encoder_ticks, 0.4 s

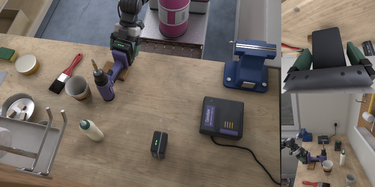R joints 7 106 43 87 -2 -67 4, 693 -95 966, 62 -11 -77, 18 98 1, 94. Camera 1217 180 1734, -40 -19 -90, -23 97 -10
2124,3258,43,87,2021,1284,2094,94

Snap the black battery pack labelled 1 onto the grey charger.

2121,3304,34,78,2019,1240,2094,94
